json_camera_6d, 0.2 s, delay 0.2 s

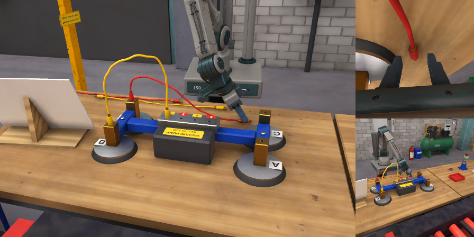R 231 -12 1171, 55 70 46, -11 -49 87, 40. Base. Camera 606, -4 -87 -49
{"arm": {"position": [0.231, -0.012, 1.171], "rotation": [-0.828, 0.527, 0.193, -0.108, -0.487, 0.867], "gripper": 0.040}, "base": [0.000, 0.000, 0.000]}

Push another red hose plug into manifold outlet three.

{"arm": {"position": [0.232, 0.006, 1.183], "rotation": [-0.828, 0.528, 0.188, -0.112, -0.485, 0.868], "gripper": 0.040}, "base": [0.000, 0.000, 0.000]}
